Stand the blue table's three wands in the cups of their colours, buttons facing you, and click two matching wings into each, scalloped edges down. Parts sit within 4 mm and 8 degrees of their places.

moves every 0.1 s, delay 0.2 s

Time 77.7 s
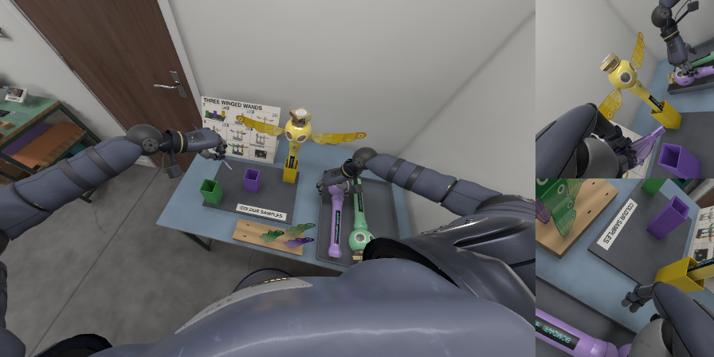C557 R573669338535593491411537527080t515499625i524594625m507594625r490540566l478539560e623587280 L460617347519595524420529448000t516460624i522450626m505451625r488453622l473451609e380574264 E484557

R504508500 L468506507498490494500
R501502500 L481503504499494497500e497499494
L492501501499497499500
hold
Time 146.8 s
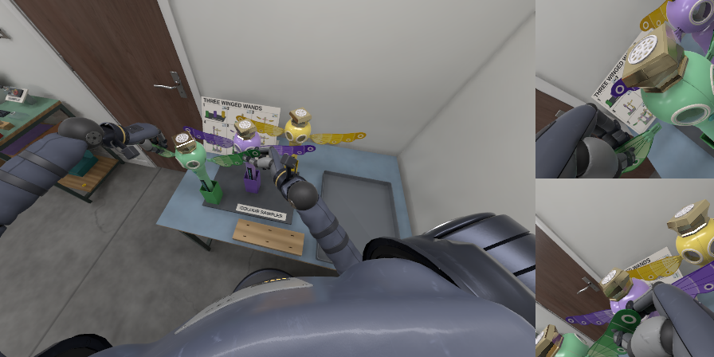C557 R486609339408526530532505595000t515541624i525550625m506552625r490543556l478542551e569632246 L410618355493599516453511412000t515457624i520446625m504449625r487453621l472449609e374574252 E484557

hold
hold
hold
hold
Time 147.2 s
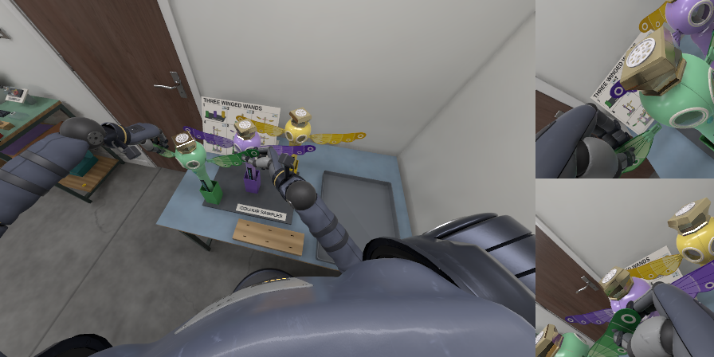C557 R486609339408526530532505594000t515541624i524550625m506552625r490543556l478542551e571632248 L410618355493599516453511412000t515457624i520446625m504449625r487453621l472449609e374574252 E484557

hold
hold
R500501501501500501500 L501499499500500499500
R498502501502500502500 L501499499
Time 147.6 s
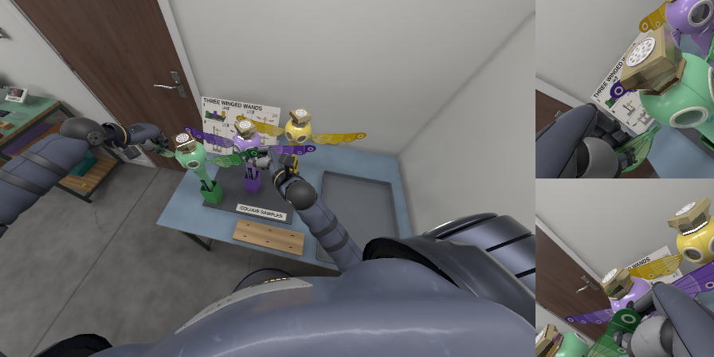C557 R486609339408526530532505594000t515541624i524550625m506552625r490543556l478542551e571632248 L410618355493599516453511412000t515457624i520446625m504449625r487453621l472449609e374574252 E484557

Re503500502 L502499499
R498500500
R498500501e504499507 L503500500
R497500501e504499508 L504500500
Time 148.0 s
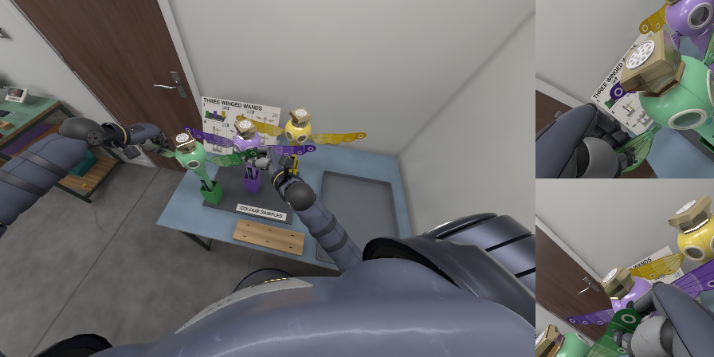C557 R485609340408524530532504595000t515541624i524550625m506552625r490543556l478542551e572632248 L411618355494599516454511412000t515457624i520446625m504449625r487453621l472449609e374574252 E484557

R497500501 L504500499
R497500501i494481490 L503500499
R497499500 L502499499
R498497500 L502497499
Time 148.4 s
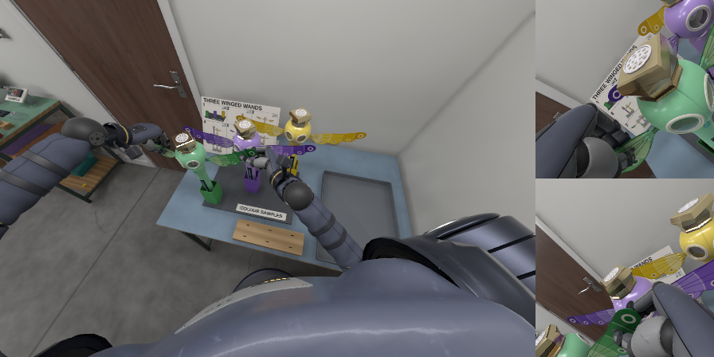C557 R484609340408524530532504595000t515541624i524550625m506552625r490543556l478542551e573631251 L412618354494599516453511412000t515457624i520446625m504449625r487453621l472449609e374574252 E484557

R499497500
R500499500501500501500 L501498500500500499500
R501507500502500505500 L500501500500500494500
R502516500502500511500 L499505500498500489500
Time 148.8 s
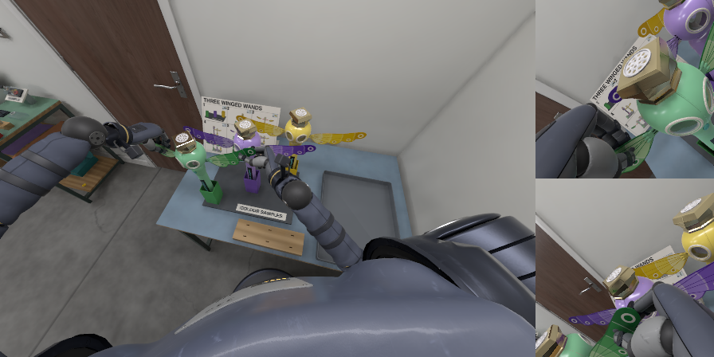C557 R483609340408524530532504595000t515541624i523551625m506551625r490543556l478542551e572632251 L413617354494599516454511412000t515457624i520446625m504449625r487453621l472449609e374574252 E484557

R503525499503500515500 L498509500497501485500
R502528498503500516500 L499509501497501483500
R500519498502500511500 L501506501498500488500
R498507500
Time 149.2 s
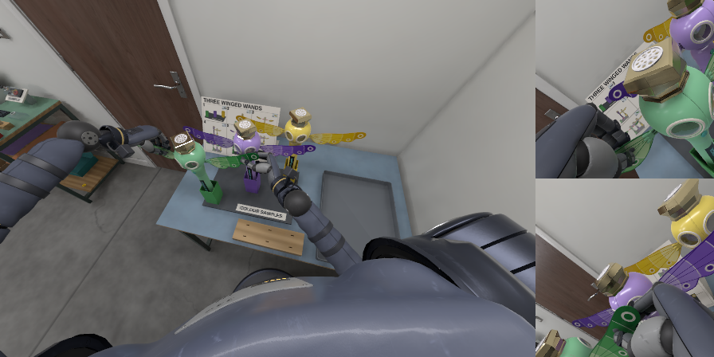C557 R485615340405507531531506595000t515541624i523551625m506551625r490543556l478542551e572631244 L412620354511599513456516412000t515457624i520446625m504449625r487452621l472449609e374576251 E484557

R498502500500500501500
R499501500 L503499499
R498500498500501500500
R496499493501505499500 L503500500499500500500
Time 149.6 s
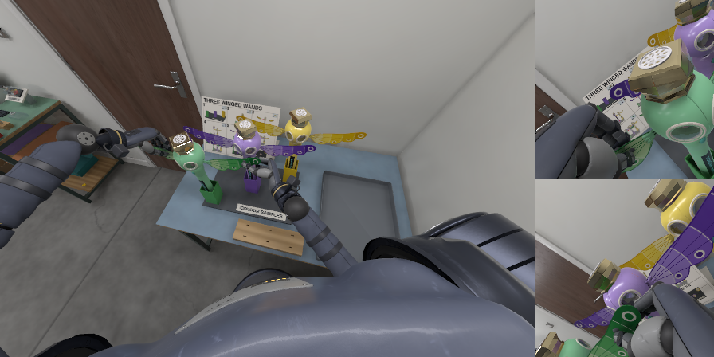C557 R485618340405500531531507595000t515541624i523551625m506551625r490543556l478542551e571631239 L412621354518598511457518412000t514457624i520446625m504449625r487452621l472449609e375578251 E484557

R495498489501510498500 L503500501498499500500
R497499493 L504500500498498501500
R499500501 L505499499498498501500
R499502505500499500500 L507499500
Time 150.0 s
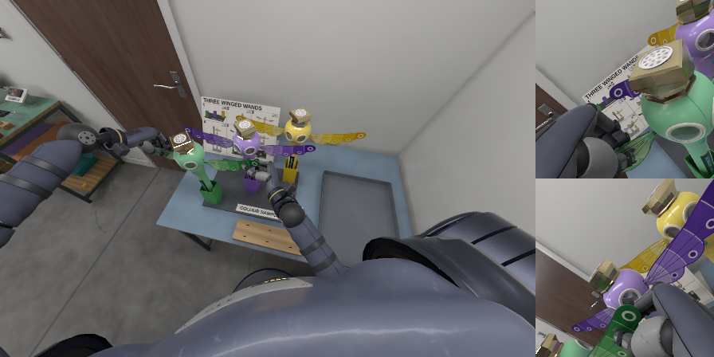C557 R484618338407501538538505592000t515541624i523551625m506551625r490543556l478542551e562630231 L412621354518598510458517411000t514457624i520446625m504449625r487452621l472449609e375577251 E484557

R497502504 L510500501
R494501502 L511500499t501469484m500508495r502505498
R490500500 L512500496
R488501500t506533482 L513500496
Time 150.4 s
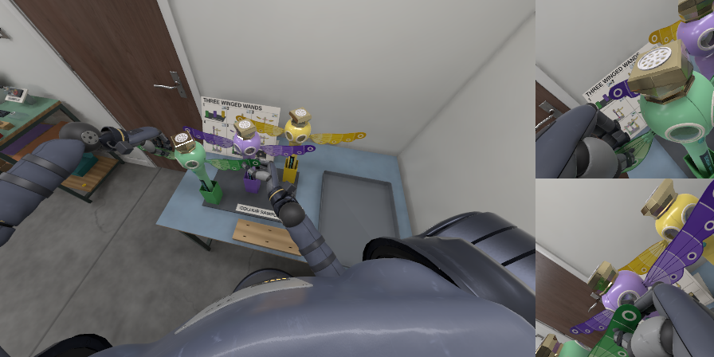C557 R485618338408501539539505592000t515542624i523551626m506551625r490543556l478542551e561630230 L413621354516598509460515410000t513458624i520446625m504449625r487452621l472449609e374577252 E484557

R487502501t505534481i496481490m498483490 L514501498t507465480i500518492r500503498
R488502502 L515500499
Lt511463480i501514493m502508496l501503499
R494502501 L508501499
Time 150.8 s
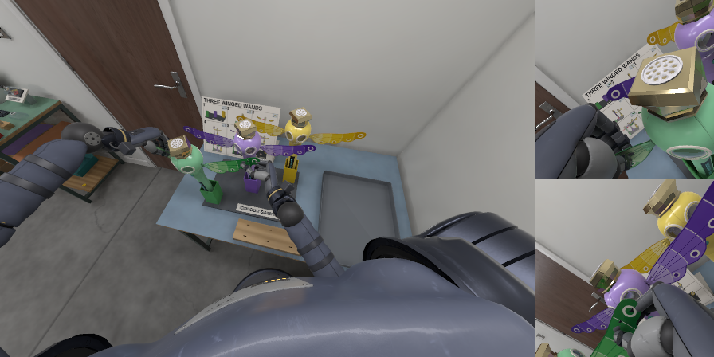C557 R484618339408501539539505592000t515542623i522552626m506551625r490543556l478542551e560631231 L415621354515598509460515410000t508459624i517449623m502449624r488448623l471447610e375577252 E484557

R496501500 L504501500
R496501500 L503501500
hold
hold
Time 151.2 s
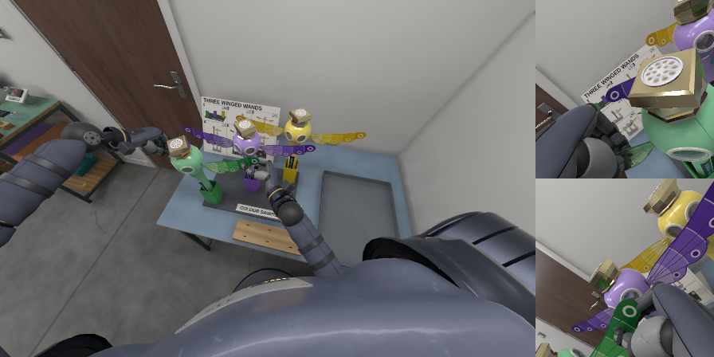C557 R484618339408501538538505592000t515542623i522552625m507551625r490543556l478542551e561631232 L415621354516598509459515410000t508459624i517450623m503449624r487448623l470447610e375577252 E484557

L505501500
hold
Lt511463480i503515492l501502499
hold
Re502501504
Re509501509
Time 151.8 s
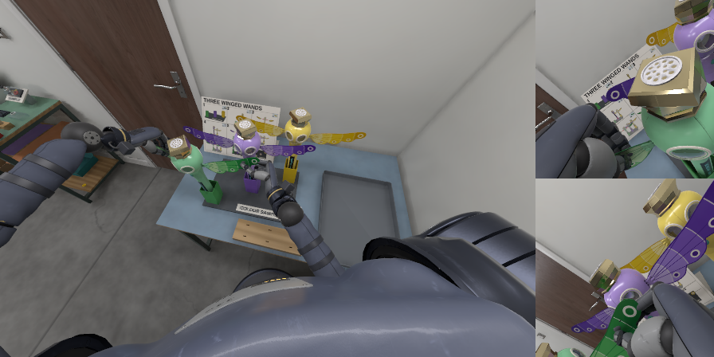C557 R484618339408501538538505592000t515542623i522552625m507551625r490543556l478542551e561631232 L415621354516598509459515410000t508459624i517449623m503449624r487448623l471448610e375577252 E484557

Re512501512
Re513501513
Re515501516
R496501500e517500519
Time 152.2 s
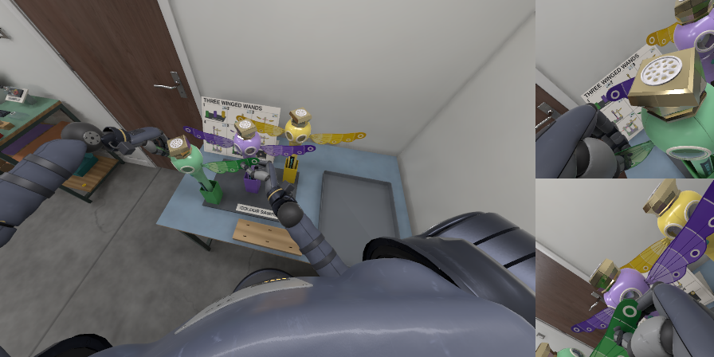C557 R484618339408501539539505592000t515542623i522552625m507551625r490543556l478542551e565631235 L415621354516598509459515410000t508459624i517449623m503449624r487448623l470447609e375577252 E484557

Re519499522
Re520498526
Re522496530
R495500494503504499500e503499507 L504500499
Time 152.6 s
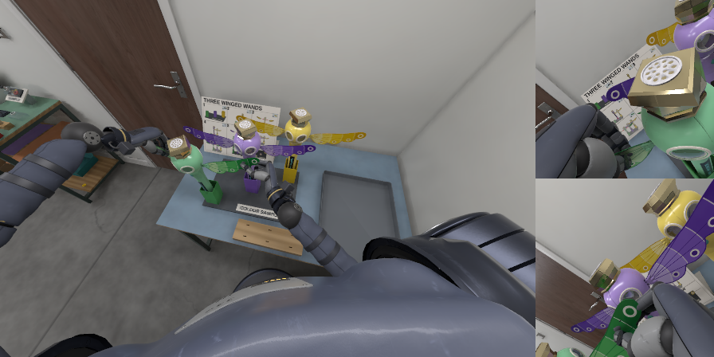C557 R484618339408501539539505592000t515542623i522552625m507551625r490543556l478542551e574630243 L415621354516598509459515410000t508459624i517449623m503449624r487448623l470447609e375577252 E484557

R493501485509511498500e479504475 L503500498500498499500
R491501479512515498500e470505465 L501500495501497499500
R491499482510512499500e477503477 L500500495500497499500
R494499494e491501496 L502499499499497500500
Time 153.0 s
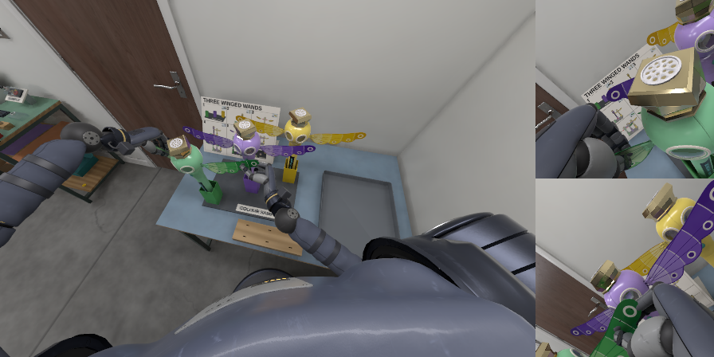C557 R483618336411499545545499589000t515542623i522552625m507551625r490543556l478542551e576630243 L414621353516598509460515409000t508459624i517449623m503448625r487448623l471448609e374577251 E484557

R499501506501500501500 L505499503498497501500t510464481i503517492m501509495r501506497
R503501513500497501500 L507499505498497501500
R504501515499496501500 L507498503498496501500
R502501513498496501500e502501509 L505498501498496501500
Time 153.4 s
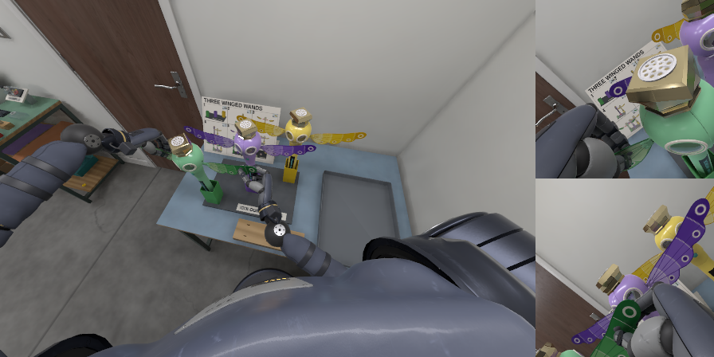C557 R483618333416496554554491584000t515542623i522552626m507551625r490543556l478542551e573631240 L414621353516598509464514408000t508459624i517448624m503448625r487449622l471449609e375577252 E484557

R500501510498496501500 L505498501499497501500
R496500506 L506499500t509464481i501518491l499500500
R494500503 L509499499
R492501501 L512498498
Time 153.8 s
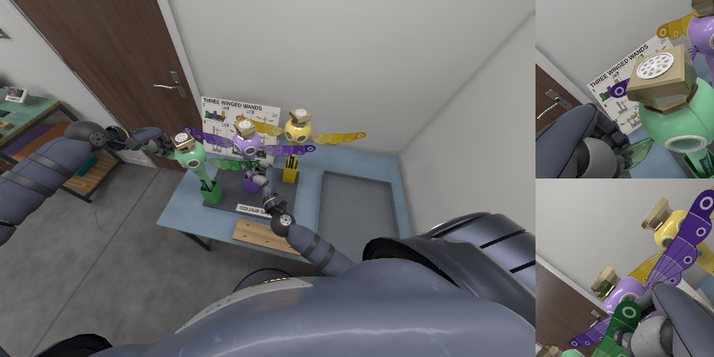C557 R485618338413495549549494587000t515542623i522553626m507551625r490543556l478542551e575631244 L415621354513599507470510405000t508458624i518448624m503448625r487449622l471449609e375576253 E484557

R490501501 L514498498500501499500
R487501501 L516499497t512464480i499516492m502508495l503502500
R485501501 L517499497e501498504
R488501502t502531482 L514500498
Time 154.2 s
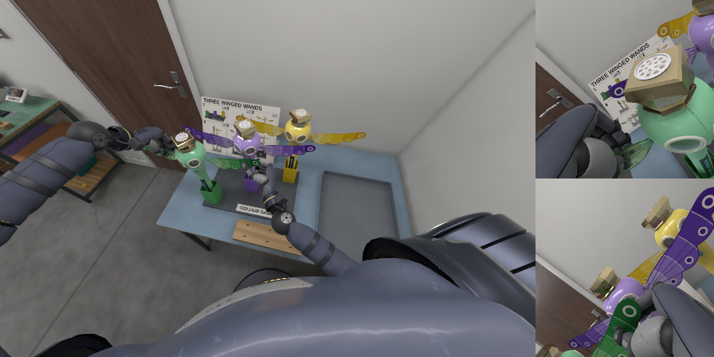C557 R484618339413495549550494587000t516543623i522553626m507552625r490543556l478542551e574631244 L415621354512599507471510405000t507458623i521448624m503448625r487449622l470448609e375576253 E484557

Rt497529483i496477489m498484490 L508502499l501501499
R497501500t494527484i496475488m498486491 L504502500
R499501499 L502501500
L502501500l500502500
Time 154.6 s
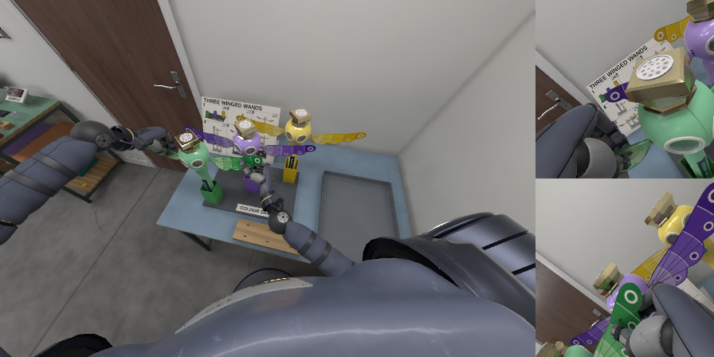C557 R482618339413495549549494587000t523547622i523555626m506549624r490543556l478542551e572631245 L418620354513599507471511405000t506458623i517448624m505448624r487449622l471449610e375575253 E484557

Rt493528484i495476488m498487492
L502501500i502517492l499501500
R499500500 L502501500
Rt491528484
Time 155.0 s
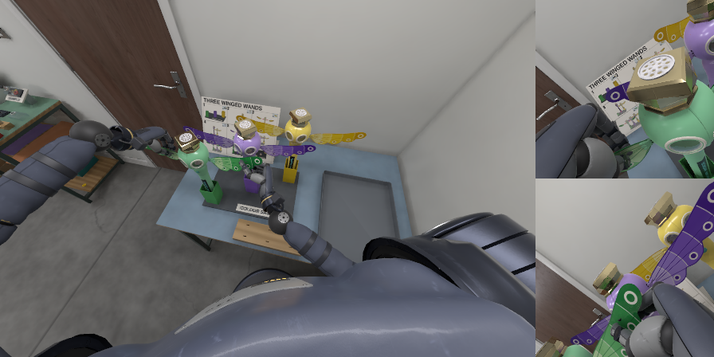C557 R482618339413495549549494587000t523546622i523555626m507550624r490543556l478542551e573631245 L418620354513599507471511405000t507458623i517448624m505448624r487449622l471448610e375575253 E484557

Li496514493l498500500
hold
R496500500 L499502500500502499500
R494498498500500499500t490528484 L493502501501506498500t511465481i502518492m500509496l500501499
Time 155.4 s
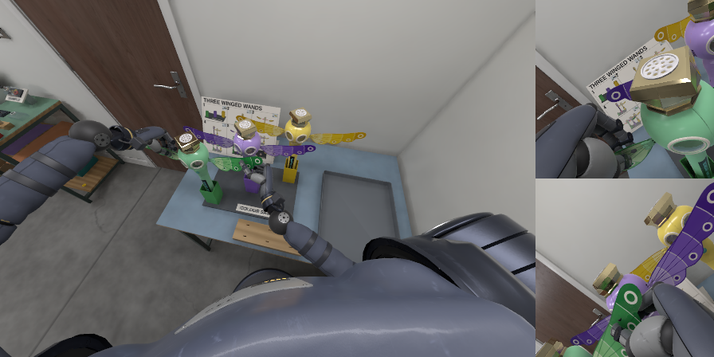C557 R483618339413495549549494587000t523546622i523555626m507550624r490543556l478542551e573631245 L418620354513599507471511405000t509458624i524448624m505448624r487449622l471448610e375575253 E484557

R493498498500499498500 L491501501501506498500
R496499499
R499500499500500500500t489528484m498488493 L499500500500501500500i498516492l500501500
hold
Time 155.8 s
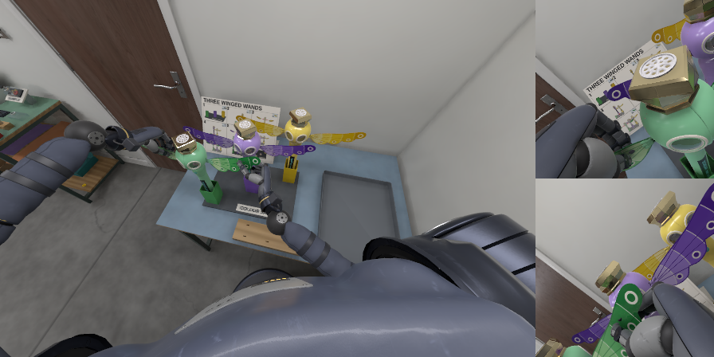C557 R481618338413497548549493587000t522545622i523555626m507549624r490543556l478542551e571631245 L415621354516599507465512407000t509458624i522447625m504448625r487449622l470448609e375576253 E484557

hold
Rt488528483i495476489 Lt508465481i502518491l501501500
hold
hold
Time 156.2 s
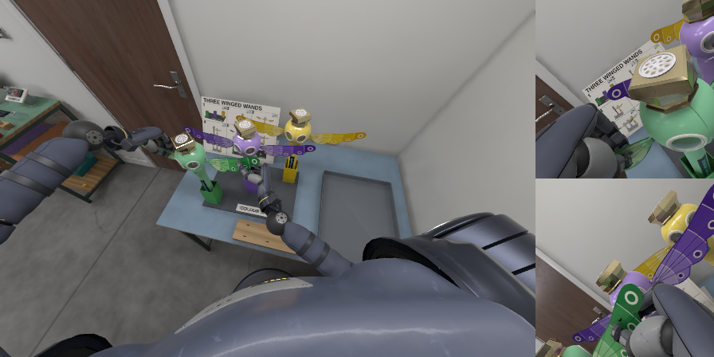C557 R480618338413497549549493587000t522545622i523555626m507550624r490543556l478542551e571631244 L415621354516599507464512407000t509458623i517447624m504448625r487449622l470449609e375576253 E484557

Li498516492
Rt487529483i494477489m498489494
R500500501 L501500500499497500500
R500500502499500500500m499487492 L501500501499494501500
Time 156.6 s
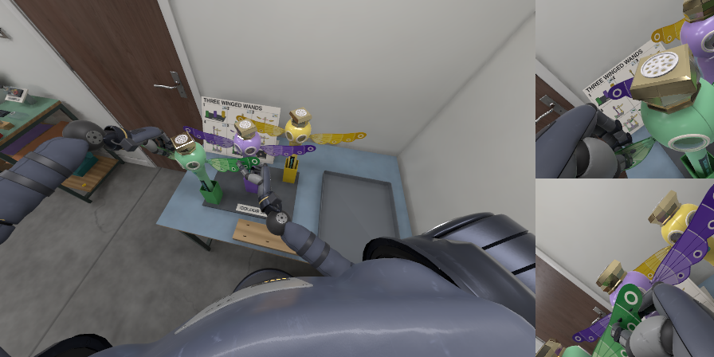C557 R481618338413497548549493587000t522545622i524555627m507549624r490543556l478542551e571631244 L415621354516599507464512407000t510458624i522448625m504448625r487449622l471449610e375576253 E484557

Rm501484489 L501500500499495501500t505465481
R500500501
Rm499486491 L500500500
Ri493478489m499487492
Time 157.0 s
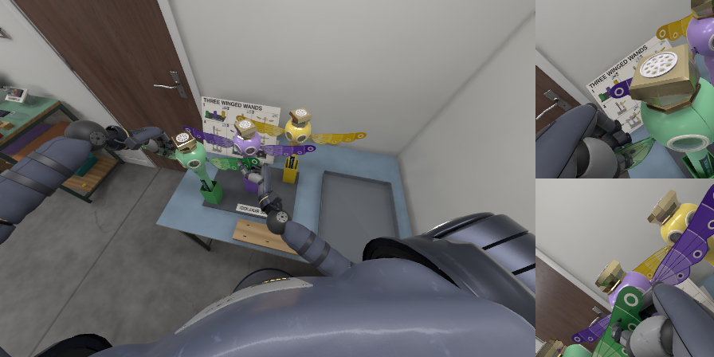C557 R481618338413497549549494587000t521544623i525554627m504551625r490543556l478542551e571631245 L415621354515599506469511405000t510458624i522447625m504448625r487449622l471449610e375575253 E484557

Rm498488493
R500500500
Rm499487492
Rm497490494
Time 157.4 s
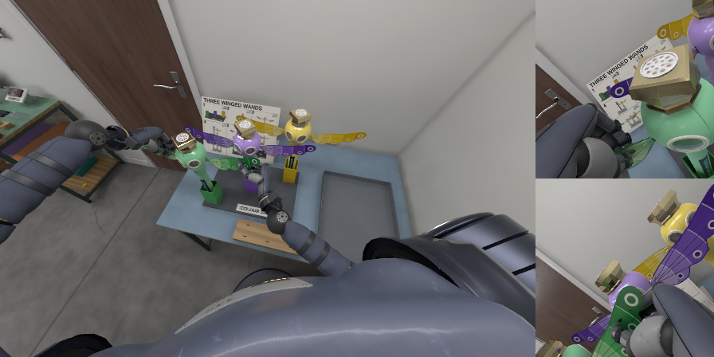C557 R481618339413497549549494587000t521544623i524554626m506551625r490543556l478542551e571631245 L415621354514599506470510405000t510458624i522447625m504448625r487449622l471449610e375575253 E484557

Rm498488493 Lt504465481
R500500505500496500500m499485490e503500505 L500499499500496500500
R499500512500491500500m500483489e507499513 L500499497499492500500
R499500509500492500500e504500509 L501499498499494500500
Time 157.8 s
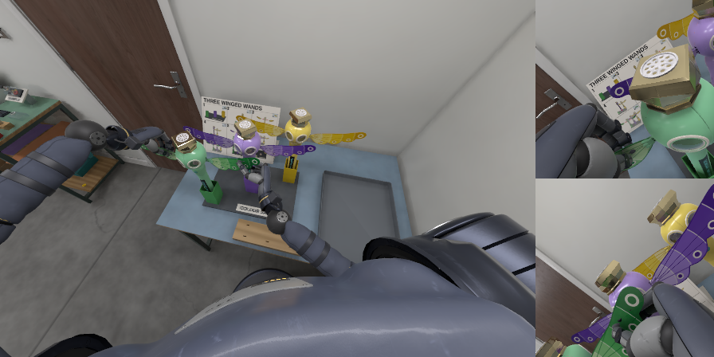C557 R481618339413497549549494587000t520545623i524554626m504551625r490543556l478542551e571631245 L415621354514599506470510405000t510458624i522447625m504448625r487449622l471449610e375575253 E484557

R498500500500498500500m498488493e497501498 L503499500500499500500
R497500494500502500500e494501493 L503499501500503500500
R496500493500503500500m497489494e495500494 L502499502500504500500
R494500495500502500500m497490495e495501498 L503500501
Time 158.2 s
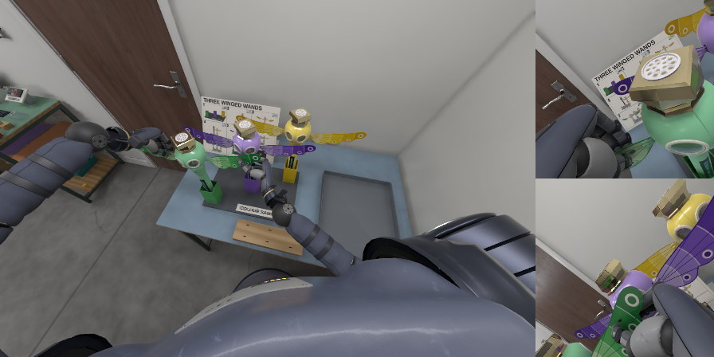C557 R481618341409497541541494591000t521544623i524554626m508551625r490543556l478542551e573631247 L414621353514599506477509403000t509458623i522448625m504448625r487449622l470448610e374575252 E484557

R494500499m498487492 L506500500t503466481r502507497l501501499
R493500501i494477489m499484490 L509499499500501500500
R491501501t489528483m498485491 L512499499
R488501500 L515499498r501507497l502502499
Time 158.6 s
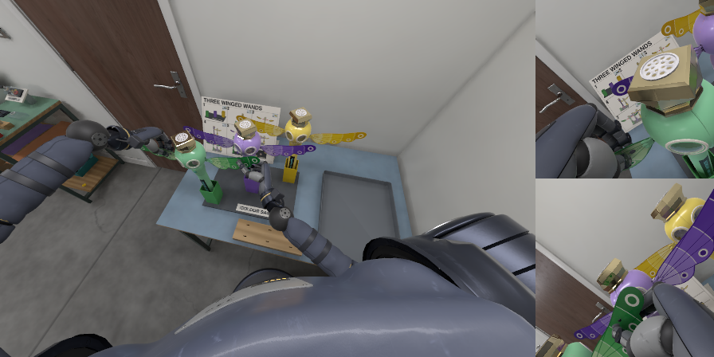C557 R480618340410497544545494589000t520545623i524554626m507552626r490543556l478542551e572631245 L415621354513599506474509404000t509458623i522448624m504448625r487449622l470448610e375575253 E484557

R486501501t500530482i495478489m498483489 L517499497
R485501501 L516499498t516464481r501507497l504503499
R486502500 L515499498
R489502499 L512498499
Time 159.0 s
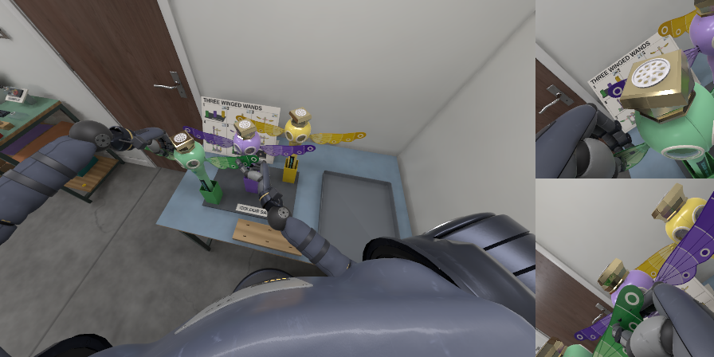C557 R479617340411497545545494589000t521546622i523555627m506551625r490543556l478542551e570632246 L417621353512599505474509404000t500458622i521449624m504448625r488448623l469447610e375575253 E484557

R495501499t496526485i496476489m498484491 L503500500
R498501499 L500501501
Ll501503499
hold
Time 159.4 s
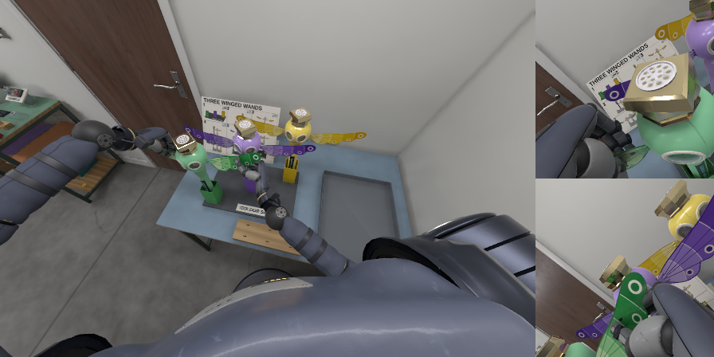C557 R478617340411497545545493589000t526548621i523555626m506550624r490543556l478542551e569632246 L418621353513599506473509404000t501459622i522450624m504448625r488448623l471447610e375575254 E484557

hold
R497500498499503500500 L500501501499497500500
R496500498498505500500t494528484m499487491 L498501502498494500500
R495500499499504500500 L500500501
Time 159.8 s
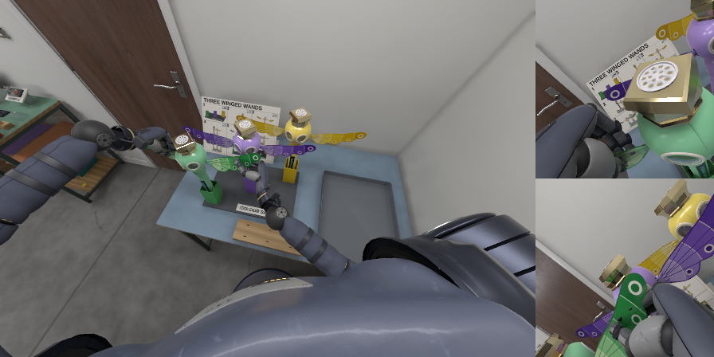C557 R478618340410497544544493589000t526547621i524555627m506549624r490543556l478542551e569632246 L418621353513599505473509404000t501459622i522450624m504448625r488448623l470447610e375575254 E484557

R494500500 L504500499
R494501501 L508500498
R492501501 L511500498
R488501501 L516500497
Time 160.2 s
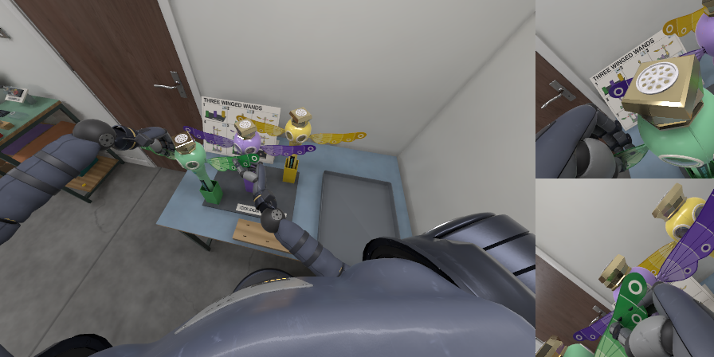C557 R477617340413498549549494587000t526547621i524555627m505549623r490543556l478542551e566632244 L417621354512599505479507403000t501459622i522449624m504448625r488448623l470447610e375575254 E484557

R485501501 L519500497l503504499
R484502501 L519501497
hold
R487504500 L514501498
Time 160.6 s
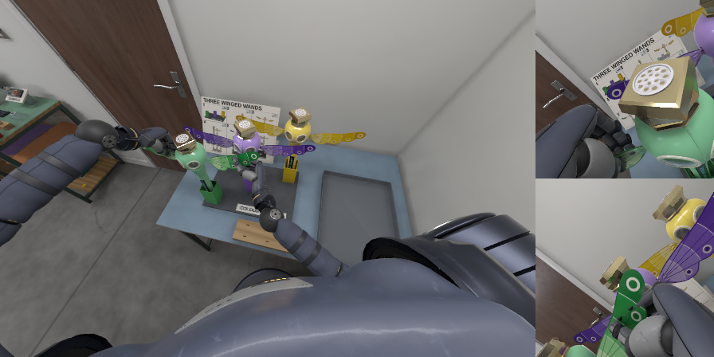C557 R476617341413497550550494586000t527548621i524556627m505549623r490543556l478542551e564632244 L419621354511599505480507402000t500459622i521450624m504448625r488448623l469446610e375576255 E484557

R490505500 L510501499e500498502
R490504500
L509501499
hold
